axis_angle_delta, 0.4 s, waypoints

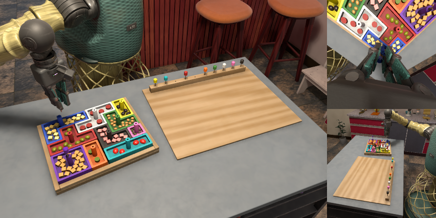R 435 -522 154, 0 1 -100, 8 -100 -1, 14. Base. Camera 1127 -778 748, -49 53 -69, 73 69 2

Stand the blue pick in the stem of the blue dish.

position: -0.3 -0.8 -0.8; rotation: -0.94 0.33 -0.07 0.7; gripper: 0.6
base: 0.0 0.0 -0.1
